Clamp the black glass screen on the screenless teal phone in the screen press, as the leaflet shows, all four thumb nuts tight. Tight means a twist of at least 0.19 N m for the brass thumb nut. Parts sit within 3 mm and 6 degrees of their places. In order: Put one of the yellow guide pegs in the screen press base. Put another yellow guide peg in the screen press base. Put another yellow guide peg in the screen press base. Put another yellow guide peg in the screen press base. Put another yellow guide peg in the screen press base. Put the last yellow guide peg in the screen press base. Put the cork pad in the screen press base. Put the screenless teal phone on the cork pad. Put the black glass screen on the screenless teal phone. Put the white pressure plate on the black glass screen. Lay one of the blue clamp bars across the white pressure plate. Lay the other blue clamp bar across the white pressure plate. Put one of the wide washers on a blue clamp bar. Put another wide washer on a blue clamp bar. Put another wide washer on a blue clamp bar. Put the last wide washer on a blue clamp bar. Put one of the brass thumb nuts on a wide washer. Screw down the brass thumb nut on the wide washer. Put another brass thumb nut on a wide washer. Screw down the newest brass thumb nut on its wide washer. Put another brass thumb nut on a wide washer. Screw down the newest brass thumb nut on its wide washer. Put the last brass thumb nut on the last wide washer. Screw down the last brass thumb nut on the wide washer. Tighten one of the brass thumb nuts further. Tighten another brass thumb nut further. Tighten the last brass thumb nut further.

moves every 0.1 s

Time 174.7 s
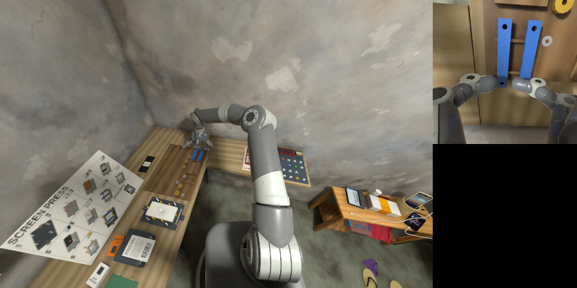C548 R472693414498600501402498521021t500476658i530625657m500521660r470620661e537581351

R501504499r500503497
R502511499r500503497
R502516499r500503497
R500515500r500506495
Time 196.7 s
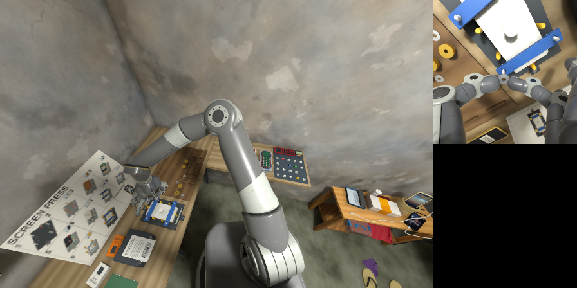C548 R418688325495600496423493437010t500481658i530600674m500514660r470600674e505567337

hold
hold
R500503500
R499507500
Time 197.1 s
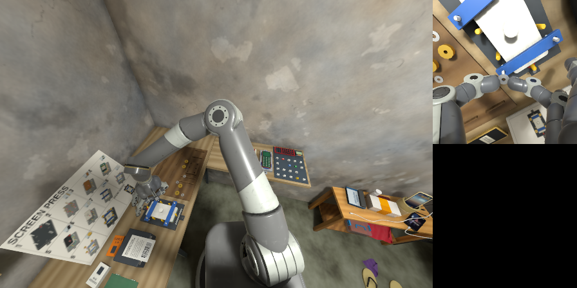C548 R418688325495600496423493437010t500481658i530600674m500514660r470600674e505567337

R499509500
R500509500
R501508500
R501507500
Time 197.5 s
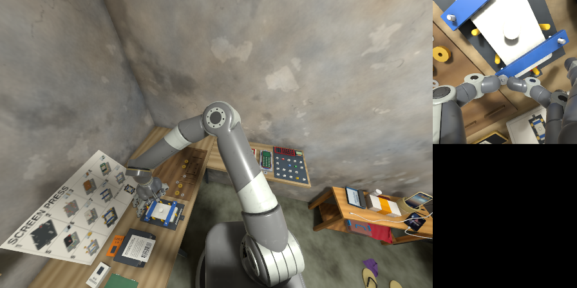C548 R418692325495600496423493437008t500481658i530600674m500513660r470600674e504569338

hold
hold
hold
hold
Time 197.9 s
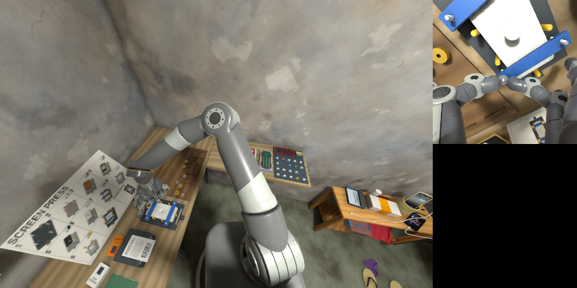C548 R418693325495600496423493437008t500482658i530600674m500513660r470600674e503570338

R500501500t500502499m500496498
Rt500501500m500499500
Rt500499500m500501500
Rt500498500m500502500
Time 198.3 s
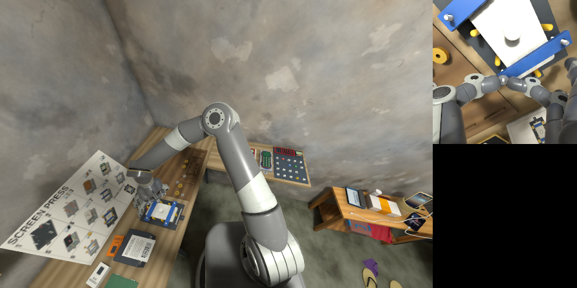C548 R418694324495600496423493437008t500482658i530600674m500513660r470600674e503570338

Rt500496500m500504500
R500500500i500505498m500505500r500504498
Rt500499500i500514492r500514492
Ri500516490r500516490
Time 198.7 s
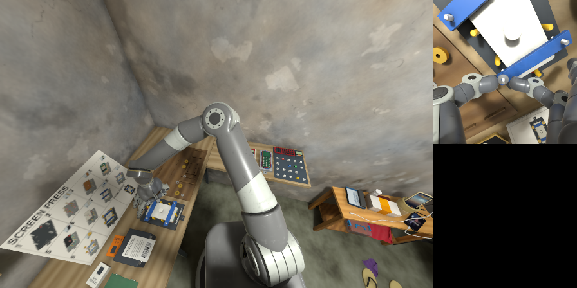C548 R418694325495600496423493437016t500478658i530605671m500518660r470605671e503570338

R500499500t500499500i500515489m500503500r500515490
R500492500i500512491r500510492
R501485502500501500500i500508493r500508493
R508483509500506500500i500505496r500506495e514491500
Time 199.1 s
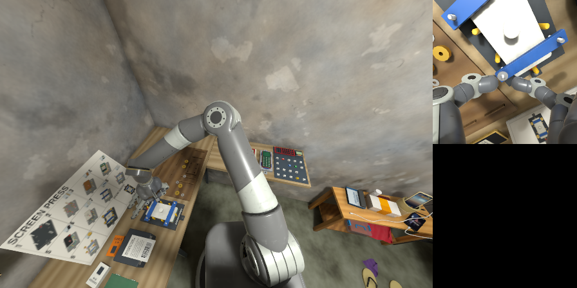C548 R418690325494600496423493437019t500478658i530623659m500520660r470621660e505568338

R515485518500514500500
R523489529500522499500i500504496
R529493536500528499500i500503497
R532497540500531499500
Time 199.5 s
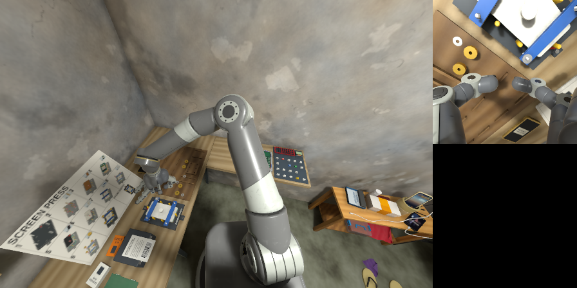C548 R425685335494600498409494459020t500478658i530623659m500521660r470625657e515563338

R533500542500532499500i500503497
R532504542500532499500e521498504
R531508540500530498500
R527512534500526499500
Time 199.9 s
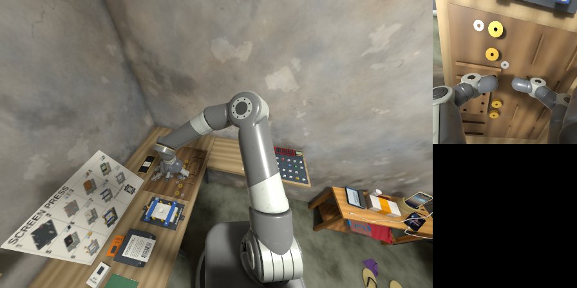C548 R440687354495600500400495507020t500478658i530622659m500521660r470625657e524561339

R521515527500520499500
R514515517500513499500
R507513508500506500500
R502507502500502500500
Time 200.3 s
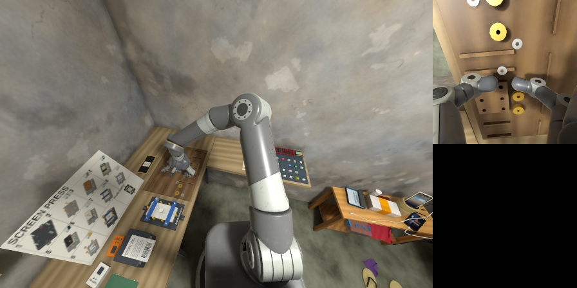C548 R448694364496600501406496534020t500477658i530622659m500521660r470625657e526564341

R500502500
hold
hold
R501508499
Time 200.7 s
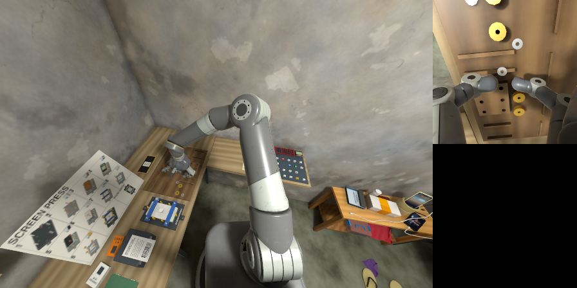C548 R448694364496600501406496535020t500477658i530622659m500521660r470625657e525564341

R502516499
R502517499
R500513499
R500507499
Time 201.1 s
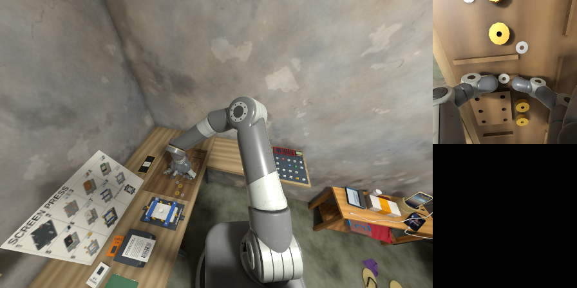C548 R448701364497600501406497535020t500477658i530622659m500521660r470625657e523568343

R500502500
hold
Rt500504500i500503497m500496500
Rm500495500
Rt500504500m500495500
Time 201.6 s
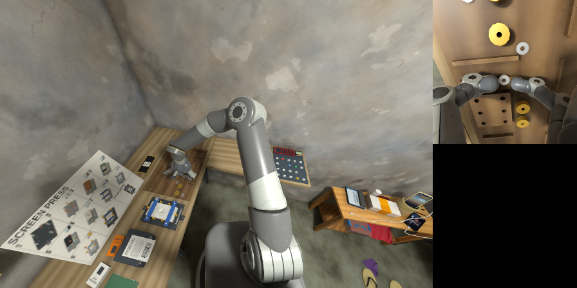C548 R448701364497600501406497535015t500480657i530622660m500518660r470625657e523568343

Rt500504500i500503497m500495500
Rm500495500
Rt500498500m500499499
Rt500500499i500503498m500497497r500499501
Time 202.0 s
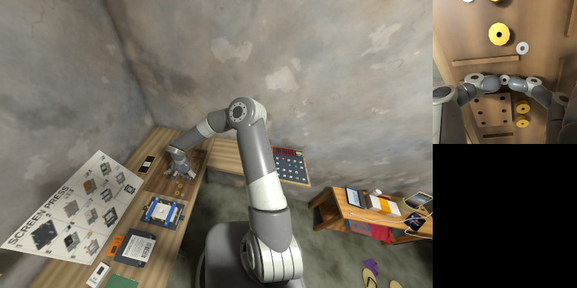C548 R448701364497600501406496535010t500482658i530621660m500515661r470625657e523568343

Rt500501498i500498501m500495496r500495505
Rt500502499i500495504m500496498r500491507
Ri500492506m500495498r500491507
Ri500492506r500492506
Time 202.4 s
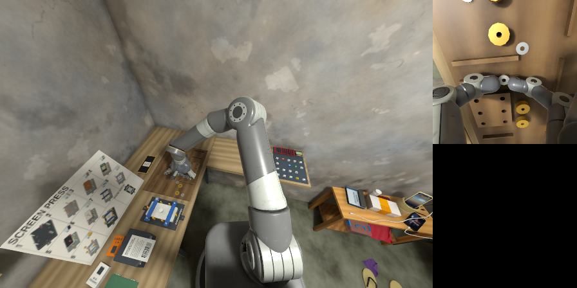C548 R448701364497600501406496535010t500481657i530617663m500514660r470617664e523568343

Rt500503499i500492506r500492505
Ri500492505r500492505
Ri500493505r500492505
R500495500i500495503r500492505
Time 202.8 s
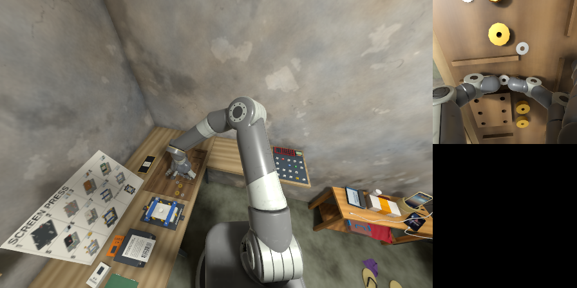C548 R448701364497600501406496535010t500481657i530607670m500514660r470608669e523568343

R500488499i500495502r500493504
R499479491501503500500i500498501e506486491
R498472480501507500500i500497501m500496498r500497501e505478485
R495472463500512501500i500497502
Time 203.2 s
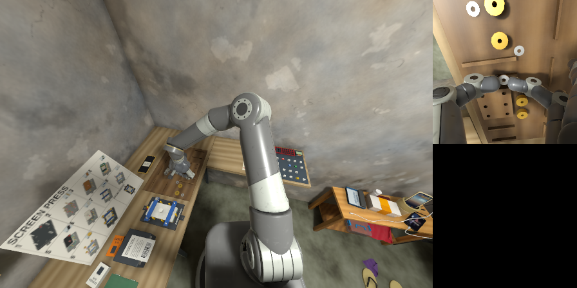C548 R448694361496600502408496538010t500481658i530604672m500514660r470601673e525561339

R493477449500517501500
R493486442500520501500
R493493441500520501500
R494498447500518500500e482484478
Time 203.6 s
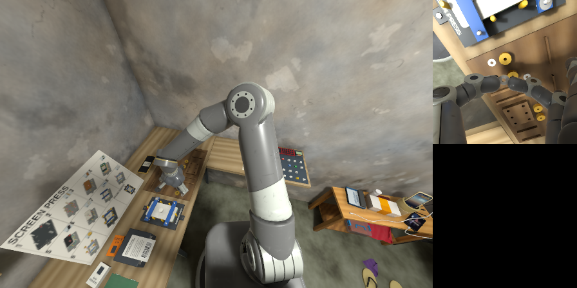C548 R446686338495600504421494561010t500481658i530600674m500514660r470600674e520548326

R494502455500515500500e483490484
R496506469500510501500
R498507482500506501500
R500505491499503500500
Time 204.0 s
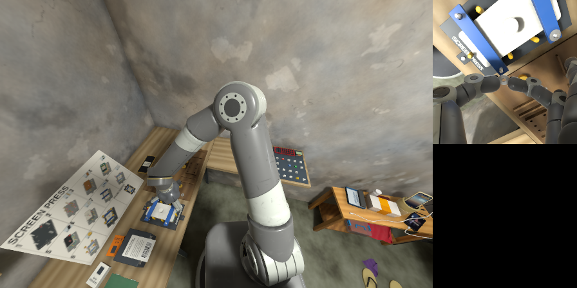C548 R444687321495600506435492576010t500481658i530600674m500514660r470600674e513545320

hold
R500500500
hold
hold
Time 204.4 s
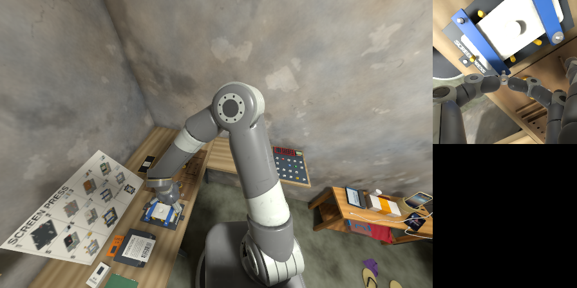C548 R443688319495600505436493577010t500481658i530600674m500514660r470600674e513545321

R500503500
R500507500
R500509500
R500508501
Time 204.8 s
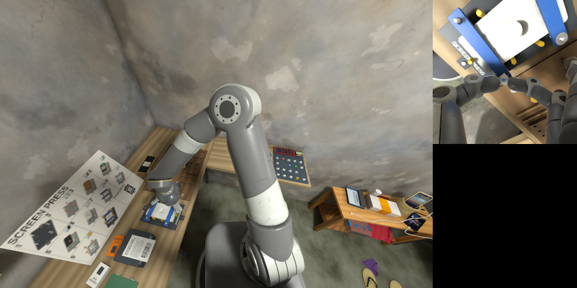C548 R444691319495600505436493577010t500481658i530600674m500514660r470600674e511547321

R500508500500500501500
R500507500
R500504500
R500501500
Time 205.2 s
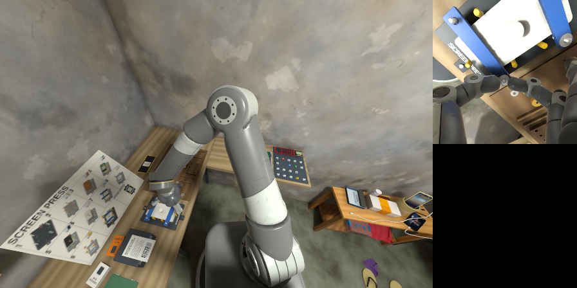C548 R443694320495600505436493577010t500481658i530600674m500514660r470600674e510548322

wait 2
R500500500t500502499m500498499
R500501500t500501500m500499500
Rt500498500m500502500
Rt500497500m500503500
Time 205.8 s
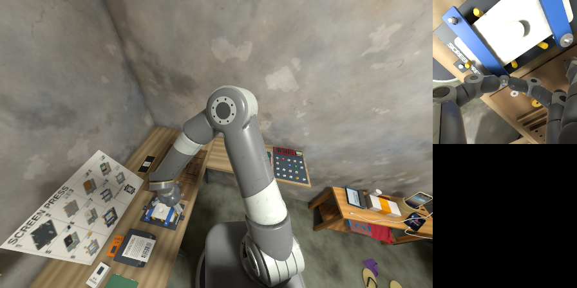C548 R443694320495600505436493577011t500481658i530600674m500515660r470600674e509548322

hold
Rt500499500i500512493m500503500r500512493
Ri500516490r500515491
Ri500516490r500516490
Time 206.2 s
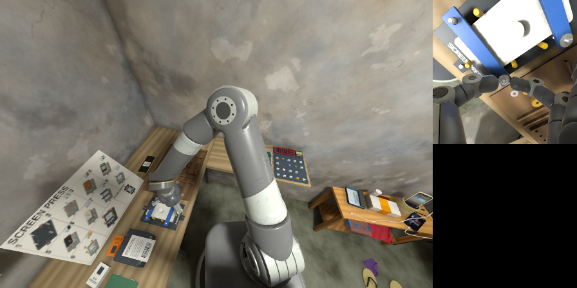C548 R443694320495600505436493577016t500479658i530612667m500518660r470611667e509548322

Rt500500501i500510492m500501501r500512492
Rt500492509i500506495m500509508r500509493
Rt500473518i500505496m500531518r500506495
Rt500447521i500505496m500549519r500505496
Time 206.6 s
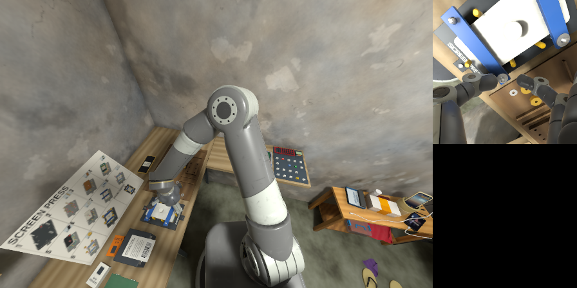C548 R443692320494600505436492577038t500476664i530618663m500537674r470622659e509548322

Rt500435516i500505496m500556510
Ri500505496
Ri500504496m500525497
Rt500475494
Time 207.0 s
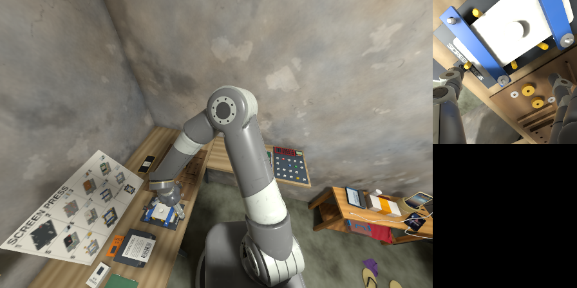C548 R444694319495600504436493577148t500415679i530622660m500587679r470625657e510549323

Rt500489496i500504496
Rt500498497i500504497m500496499
R500499501500501500500t500508499m500488500
R500498501500502500500t500509499m500489500
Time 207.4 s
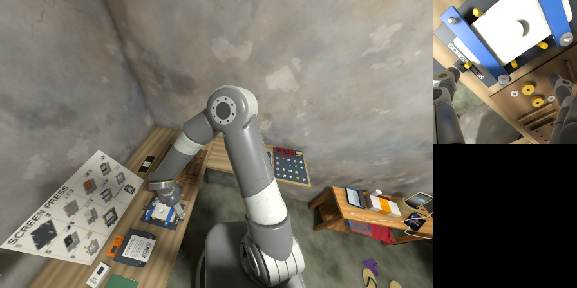C548 R444694320495600505437493577147t500413677i530623658m500584678r470625657e510548322

R501497502500502500500t500511499m500489499
R501497502500503500500t500508499m500489499
R501497503500504499500t500507500m500489500
R502496503500505499500t500506500m500488500
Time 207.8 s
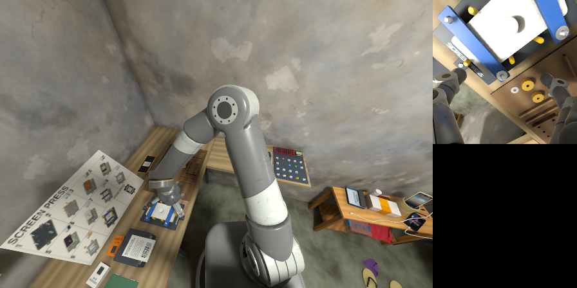C548 R444692321496600505440493580122t500425676i530625657m500570678r470625657e510548322

R502496504499506500500t500507500m500487500
R502495505499507500500t500507500m500488500
R502494506499508500500t500508499m500488500
R502494505500509499500t500508499m500488500
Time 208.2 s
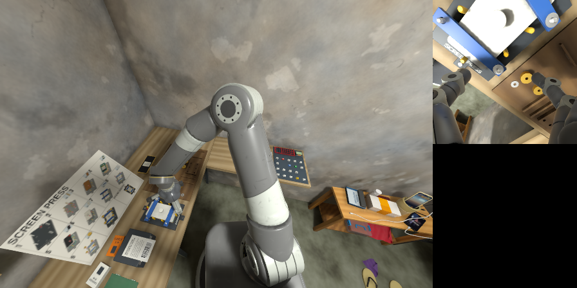C548 R445690323496600504451494587097t500433676i530625657m500553678r470625657e512547321

R503494506500510499500t500509500m500488500
R503494507499511500500t500509500m500488500
R504493508499511500500t500510500m500488500
R504493508499511499500t500510500m500488500
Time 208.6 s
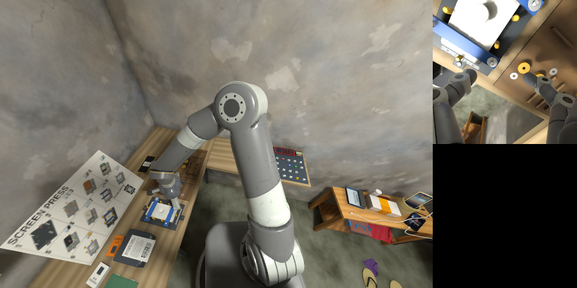C548 R446687326498600504464495593076t500442676i530625657m500541678r470625657e514545320

R503494508499511499500t500510500m500488500e506500502
R503495508499512500500t500512500m500488500
R504496508499512500500t500512500m500488500
R504496507499512500500t500512500m500488500
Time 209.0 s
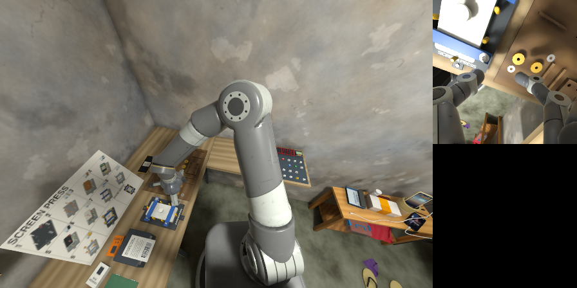C548 R447685329499600503482497598049t500454676i530625657m500527678r470625657e516544320

R503497508499511500500t500512500m500488500
R503498508499510500500t500512500m500495500
R503500507499510500500t500512500m500495500
R502501506499509500500t500512500m500497500
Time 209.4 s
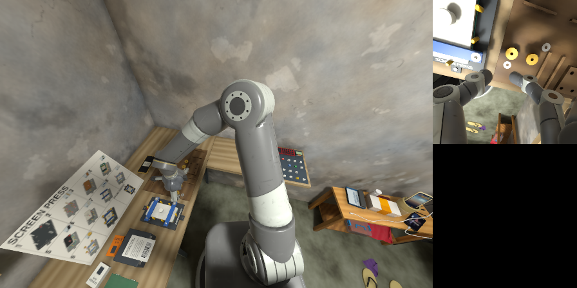C548 R449684333499600501500499600024t500469676i530625657m500516678r470625657e517544320

R502502505499508500500t500512500
R503504505500507499500t500512500
R502506504500506500500t500503499i500499501m500495498
R501507503500505500500t500508496i500495504m500484493r500497503
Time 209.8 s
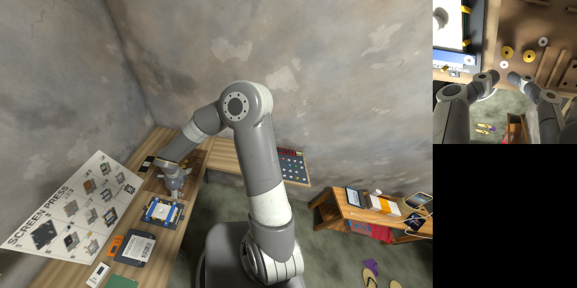C548 R450686335500600500511500599009t500479676i530624657m500512677r470625657e517545321

R501507502500503500500t500502499i500500499m500498499r500500499
R501506501500502500500t500509497i500497502m500491496r500498502
R500506501t500514495i500494505m500485493r500495504
R500505501t500516494m500479489r500492506
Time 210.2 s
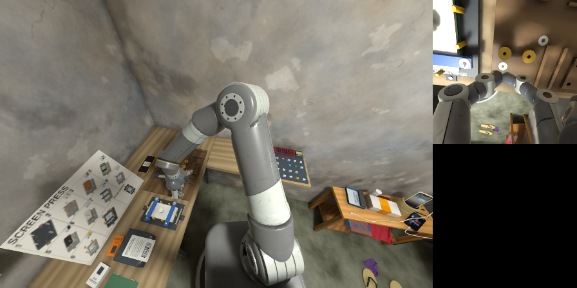C548 R450689335500600500514500599000t500486673i530619661m500504674r470621661e515546323

R500504501t500496502i500504497m500508503r500502498
R501503500500501500500t500497502m500511504r500506495
R501503500t500497502
R500503500
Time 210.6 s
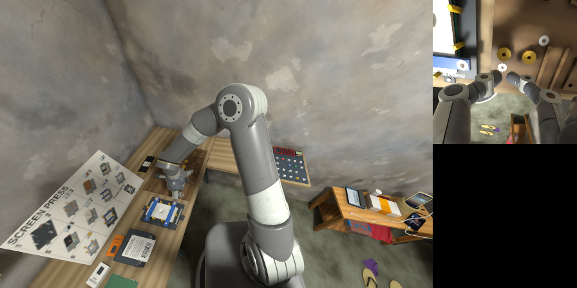C548 R450691336500600500515500599007t500483675i530624658m500513677r470625657e514547323

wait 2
Rt500501500m500500501
hold
R501501499m500499500
R502507498
R502514498
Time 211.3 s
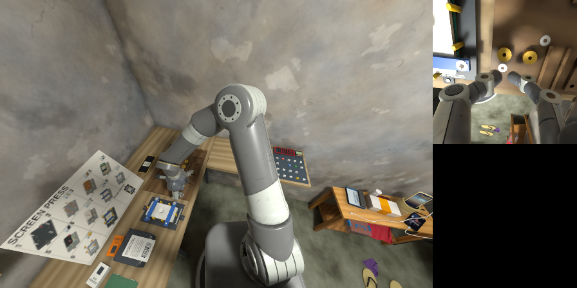C548 R450691335500600500515500599007t500484675i530624657m500514678r470625657e514548324

R501516499
R500513500t500503501m500496500e497508508
R500507500t500504501m500495500e499506506
R500502501t500504500m500495500e499501502
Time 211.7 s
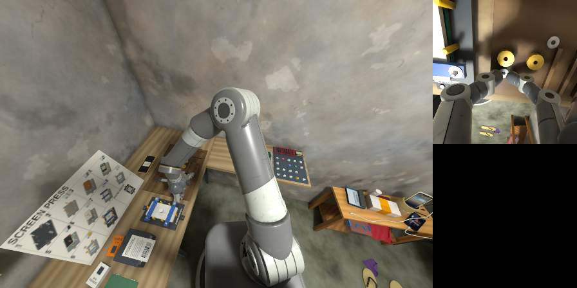C548 R451698335500600500515500599003t500485676i530624657m500511678r470625657e512551327

Rt500505500m500495500e499500500
R500501500t500504499m500495498r500499501
Rt500511495i500495504m500484492r500497503
R500501500t500519490i500493506m500472484r500494506
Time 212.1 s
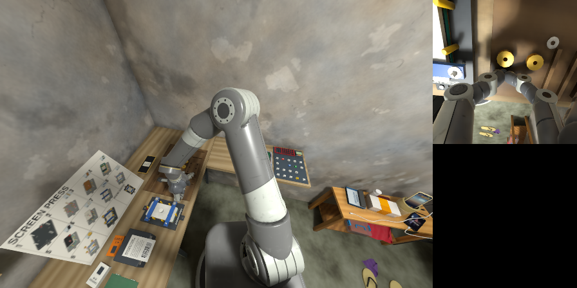C548 R450698335500600500515500599000t500489676i530624658m500508678r470624658e511552327

Rt500524487i500493506m500465478r500491507
R500501500i500492506r500491508
Ri500492506r500492506
Ri500492506r500495503
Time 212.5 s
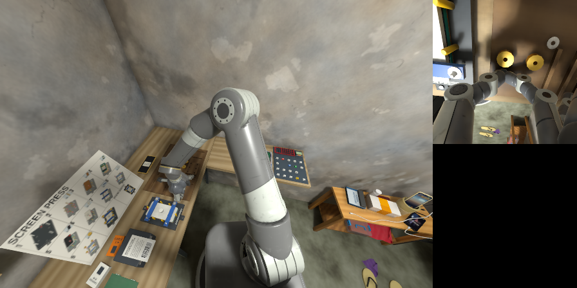C548 R450698335500600500515500599000t500490675i530615665m500507677r470613667e511552327

R500500500i500492505r500495503
R500494500i500492505r500494504
R500486498i500493504r500493504
R498474491i500493504
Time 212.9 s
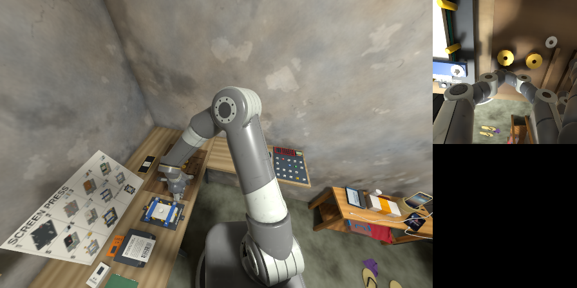C548 R450695335500600500515500599000t500489675i530605672m500507677r470605672e513550325

R495466482501500500500i500494503
R489468467i500495502r500497501
R485475453502500499500i500496502r500497502
R483484447503500499500i500496502r500496502e485486472
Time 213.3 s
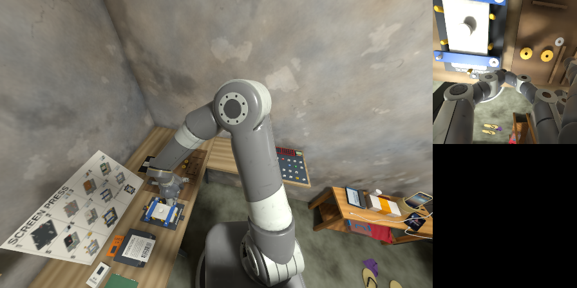C548 R447683324500600502515498599000t500489675i530598675m500507677r470601674e513540313

R483492446
R485501451502500499500i500497501r500499500
R487507459r500499500
R491510472r500498500
